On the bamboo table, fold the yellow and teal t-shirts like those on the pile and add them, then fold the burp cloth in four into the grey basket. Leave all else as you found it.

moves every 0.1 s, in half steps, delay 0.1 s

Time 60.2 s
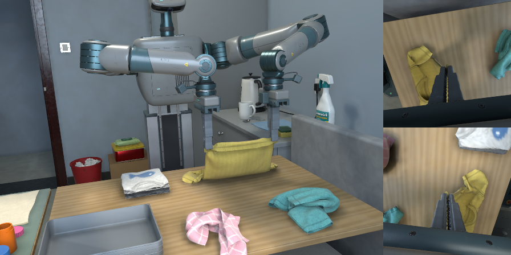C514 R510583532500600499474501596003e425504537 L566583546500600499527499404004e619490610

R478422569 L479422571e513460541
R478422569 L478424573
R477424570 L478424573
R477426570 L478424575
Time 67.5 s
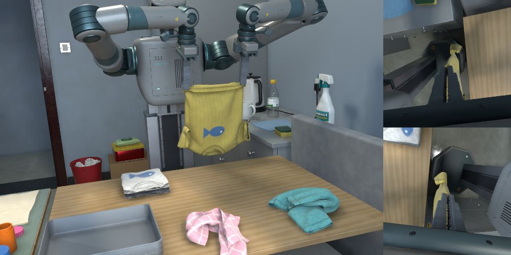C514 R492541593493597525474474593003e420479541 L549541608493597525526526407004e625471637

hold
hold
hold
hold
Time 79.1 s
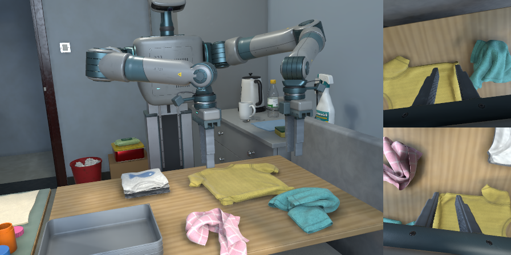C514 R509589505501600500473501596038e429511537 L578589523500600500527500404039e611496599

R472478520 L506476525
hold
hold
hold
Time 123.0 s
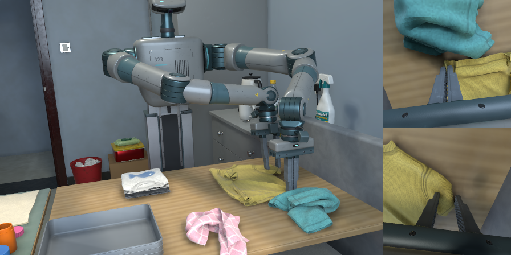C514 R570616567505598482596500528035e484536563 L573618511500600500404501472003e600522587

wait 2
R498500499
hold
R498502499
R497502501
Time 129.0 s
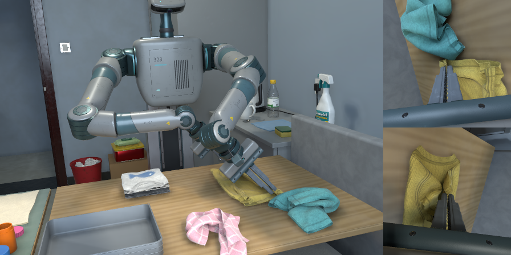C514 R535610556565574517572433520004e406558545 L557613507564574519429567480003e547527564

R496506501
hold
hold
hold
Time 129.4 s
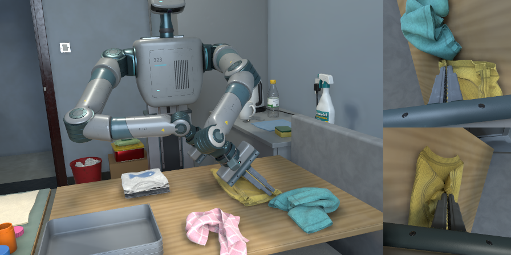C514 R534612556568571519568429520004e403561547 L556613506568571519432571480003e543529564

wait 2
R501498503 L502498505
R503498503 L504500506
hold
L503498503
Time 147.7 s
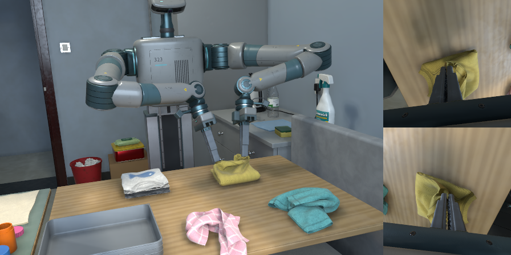C514 R518605560527592473475534591004e426533538 L544604568493593464525467409003e626517617

R493516521 L494520517
R491522526 L492526523
R490528528 L492532523497500501500
R491532526 L492534523
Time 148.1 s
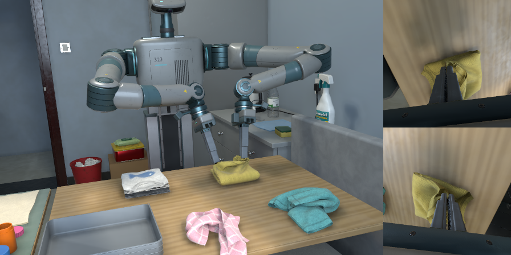C514 R518606562527592473475534591004e427535538 L543606569493593463525466409003e626520617

R492530523 L493530519
R494524517 L493522514
R496514511 L495514509
R495506507
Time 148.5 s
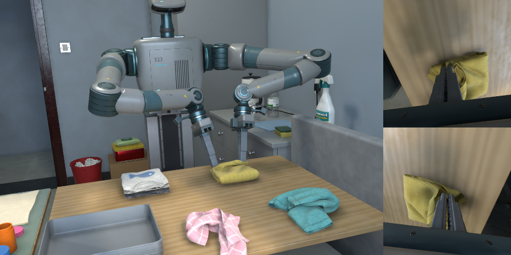C514 R516612566527592473475534591004e427540539 L542612573492592462525465410003e626525618

hold
hold
hold
R495492509502498501517 L497488509504500499519
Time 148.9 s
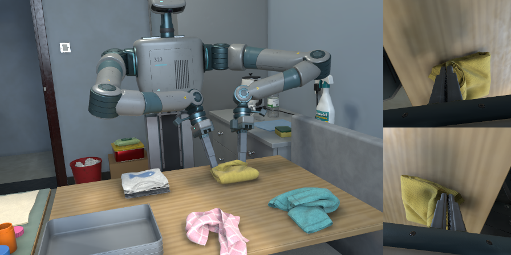C514 R516613567527592473475534591004e427541540 L542613573492592462525465410003e626526618

R491480518506498502522 L493474519506500500523
R488458521511498504500 L494452523512500502500
R486436521517500506500 L496436524516500503500e506436502
R486424504519500507500 L505426510520500505500e510426508
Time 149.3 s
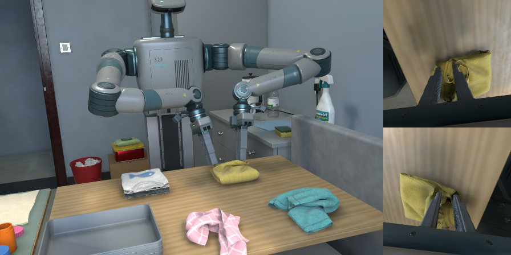C514 R515611569527593475474532591026e427539539 L542610575492593465525468409026e626523618

R484422484519500507500e483456494 L513424494520500505500e508422513
R484428462518500504500e457442489 L521428476518500504500
R483436447516500503500 L528434463516500503500
R482442436514500503500 L531442454516500503500
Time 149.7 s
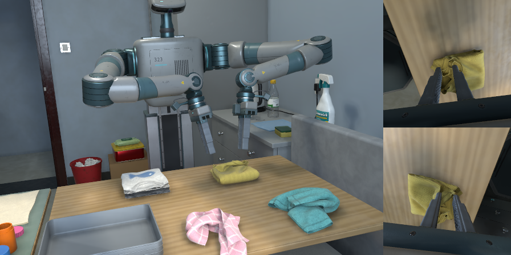C514 R513598566523596486473520594026e423531537 L544598575489596476526479406026e627512620

R482450430514500503500 L533448448515500505500
R484454426514500503500 L535454444513500505500
R482458424514500503500 L538458441513500505500
R481464421514500503500 L540464440514500503500
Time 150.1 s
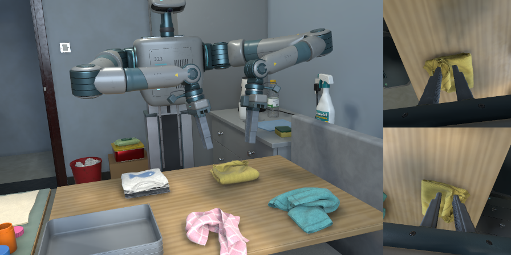C514 R511590555521598493473512595026e416523536 L550590566487598484526488404026e628504622

R481468421514500503500 L541468438514500503500
R482474419513500505500 L542472436512500502500
R482476419511500504500 L542476436512498502500
R485484429509500503500 L536482445509498503500
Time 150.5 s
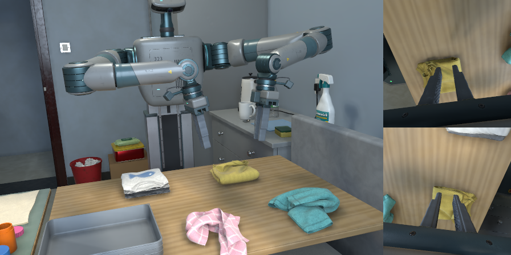C514 R508586544519598500472505596026e411520536 L556586557485598491526495404026e627502621

R488488445 L529488455
R491492465504502501500 L516494472504500501500
hold
hold
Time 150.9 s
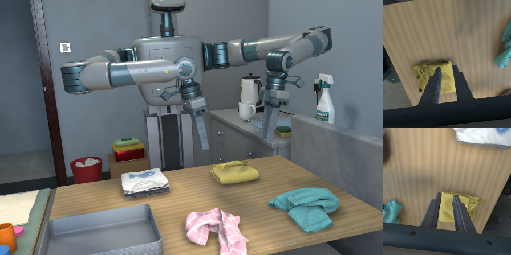C514 R507584534518598505472500596026e410519536 L562584549483598496527500404026e625502618

hold
hold
L490502503499500497500
L479510505500500494494
L466520507501500492500
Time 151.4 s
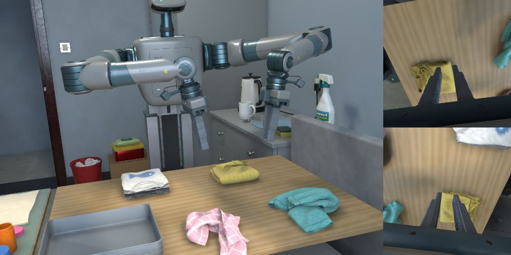C514 R506583533517598505473500596026e410519536 L562584549484599496527500404026e625502617

L454528509502500488495e470494453
L449534512504500489500
L449538514503500486496
L450542514503500486500
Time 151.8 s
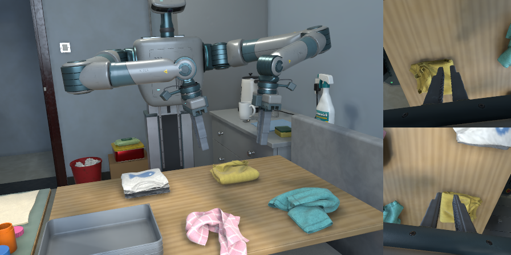C514 R506583533517598505473500596026e410519536 L556588550489599497527500404015e621501611

L454544517503500486497
L457548521503500486500
L462550523503500486500
L466554524
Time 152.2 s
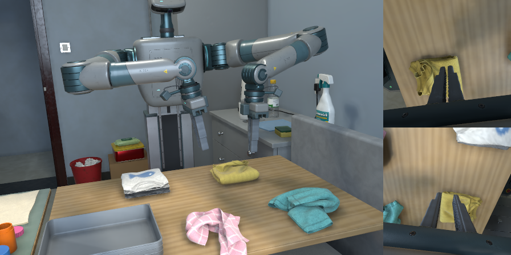C514 R506583533517598505473500596026e410519536 L548595552496600499527500404005e615502603

L470556525
L475558529
L480556533e488534485
L483552541e493530491
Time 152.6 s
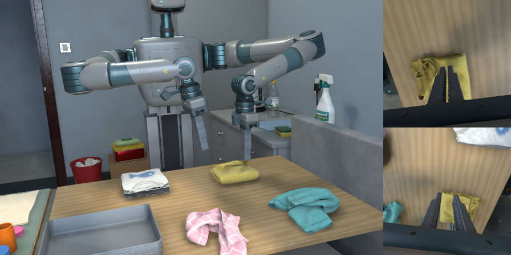C514 R506583533517598505473500596026e410519536 L544604556501600499527499404005e611507598

L484546545
L486542552
L487536555
L490528552
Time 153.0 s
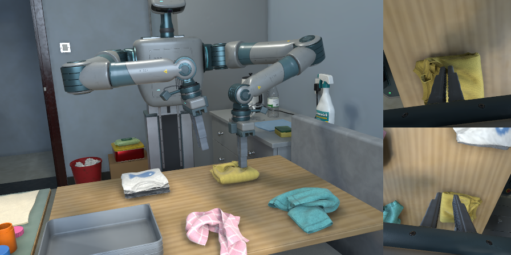C514 R506583533517598505473500596026e410519536 L541612562501600499527499404005e611511597

L494522542
L496512528
hold
hold
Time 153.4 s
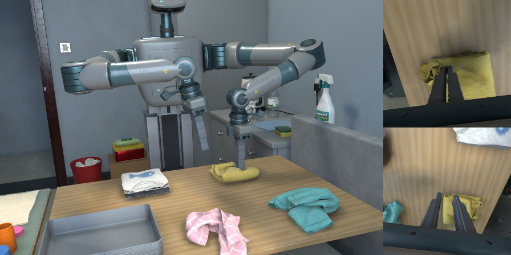C514 R506583533517598505473500596026e410519536 L540616569500600499527499404005e612514598

hold
hold
L499502510
L497498516502500501503
L498476516
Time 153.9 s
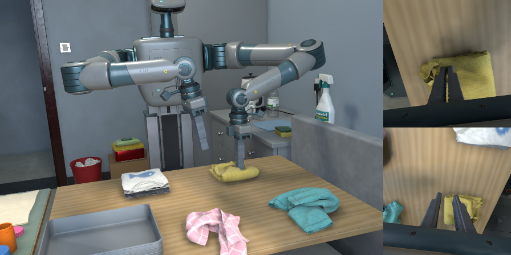C514 R506583533517598505473500596026e410520536 L540616570500600499527499404005e612515598

L502450511501500503508
L513432500498500506500
L523424489499500510505e536456547
L533428478498500512500e540460555
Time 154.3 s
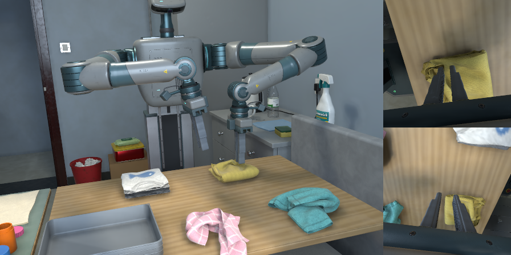C514 R506583533517598505473500596026e410520536 L541609571498600499527499404019e614512601

L540434470497500514506e541464559
L543440462497500514500
L546444459497500514500
L545446457498500512500
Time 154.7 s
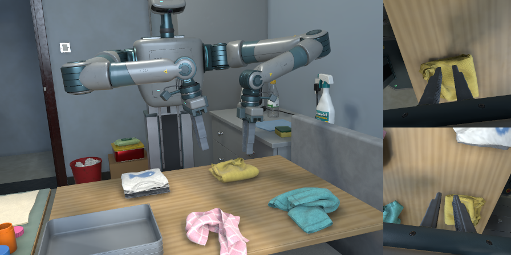C514 R506583533517598505473500596026e410520536 L548599566491600498527500404025e621505610

L546448453499500510500
L546452448497500508500
L545456446498500506500
L538466452499500504500
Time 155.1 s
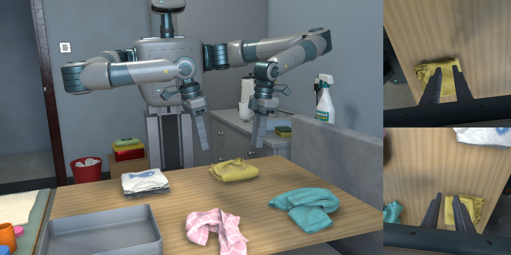C514 R506583533517598505473500596026e410520536 L555591558485599497527501404025e625503617

L531474460499500504500
L518484474
hold
L501496496
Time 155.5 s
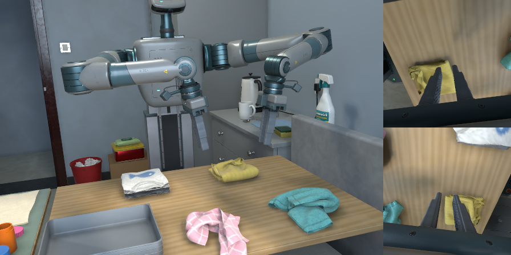C514 R506583533517598505473500596026e410520536 L560587552483598497527501404025e626503618

hold
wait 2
R513508507501498498500 L491504501498498499503
R527520514501494498503e528510499 L484510503498494499504e492498487
R548540521501490498500 L473524503498490499500
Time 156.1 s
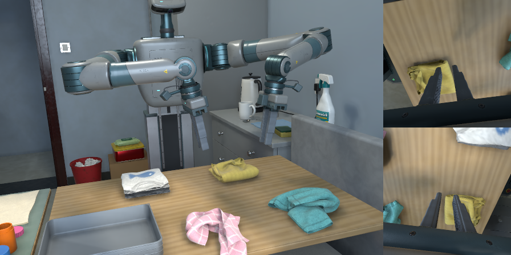C514 R507584533518598505473500596026e410520536 L560587552483598496527501404028e626503618

R563556526499488497500 L465538503498488499500
R568570528499488497500 L462554499498486499500
R564580529498486499500 L462566499500486500503
R556590526500488500500 L465578496500488500500
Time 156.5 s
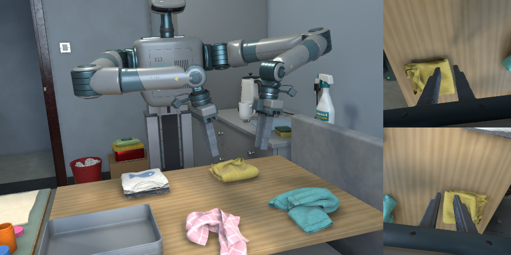C514 R516591537518598506467500594029e418524536 L556593552484598494533500406029e624504615

R548592521499492497503 L468584495
R534584516 L474580495498496499500e479538465
R522568510499498497500e520538509 L480566495e482534472
R510542508e517522506 L488542498
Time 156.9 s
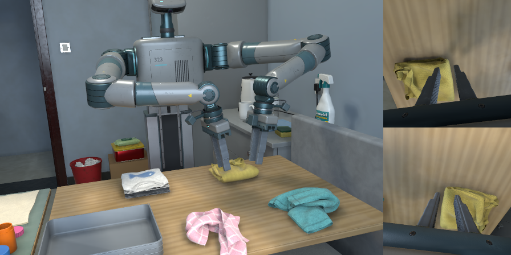C514 R523604540518598507462500593032e427533538 L551604551484599494537500407032e621511609

L494520500
hold
hold
hold
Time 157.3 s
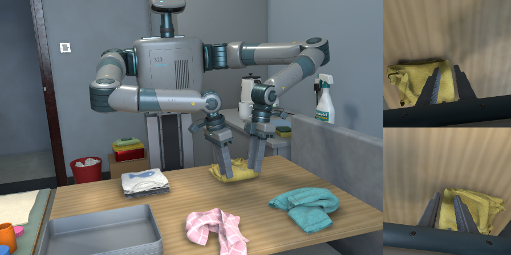C514 R526611541518598507462500592032e429536539 L550611550484599493538500407032e620513607

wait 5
R499496502
hold
hold
R497516501 L499518504
R496532501 L498534506
R496534501 L498534506
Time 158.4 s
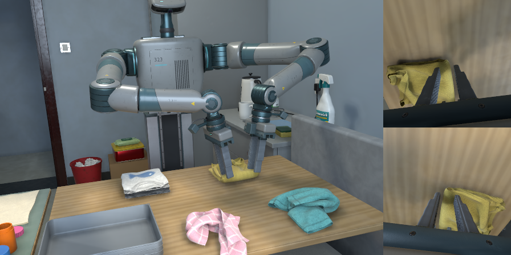C514 R526611541518598507462500592032e429536539 L550612550484598493538499407032e620513607

hold
hold
hold
hold
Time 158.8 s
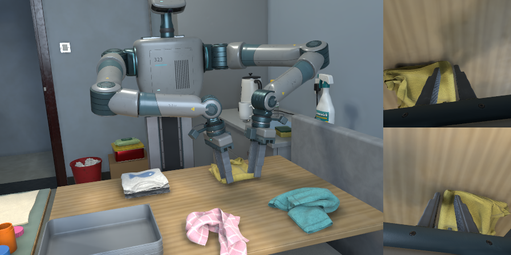C514 R526616541518598507462500592032e429539539 L550616551484598493538500408032e619516607

hold
R497502501
L497502501
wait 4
R499502502 L497502501
hold
hold
R497500501
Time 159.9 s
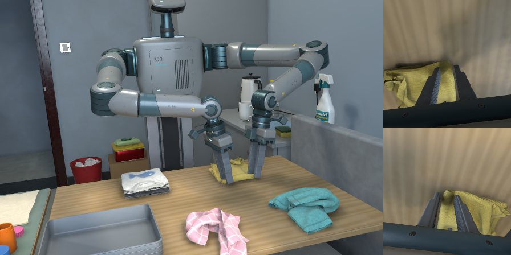C514 R526616541518598507462500592032e429539539 L550616551484598493538500408032e619516607

R497500501500500500495 L497502503500500500496
R497502503 L496502505
R497502503500500500495 L496502505500500500495
R496502505 L496502505
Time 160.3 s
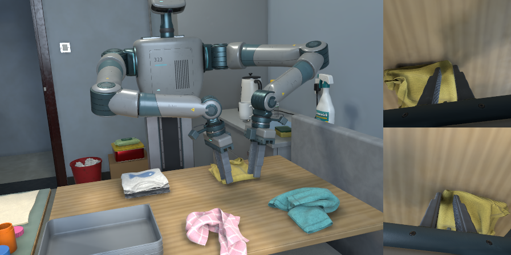C514 R525616541518598508462500592023e429539539 L550616551484598493538500408023e619516607

R496500505500500500494 L498502506498500499494
R496502505 L497502508
R496502505498500499495 L495502507500500500495
R495502507 L495504507
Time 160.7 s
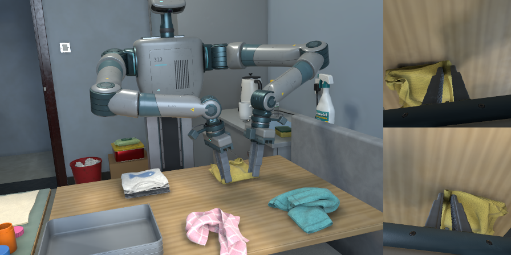C514 R525616542518598508462500592013e428539539 L549616552484598493538499408013e619516607

R495502507500500500496 L495502507501500498496
R495502507 L495502507
R495502507500500500497 L495502509500500500497
hold
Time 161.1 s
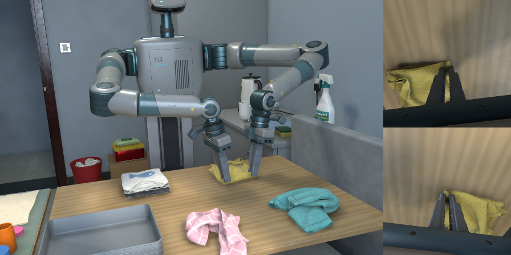C514 R525616542518598507462500592006e428539539 L549616552485599493538499408005e619516607

R497502508 L497504508
L497504508
R497500508 L497504508
R496502505 L497502508
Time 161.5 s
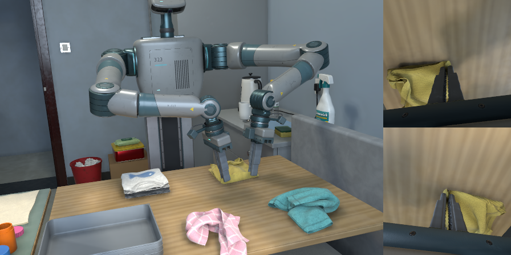C514 R525616543519598507462501592006e428539539 L549616553484598493538499408005e620516608

hold
hold
hold
R498490506 L497492508
R497476508 L497478509
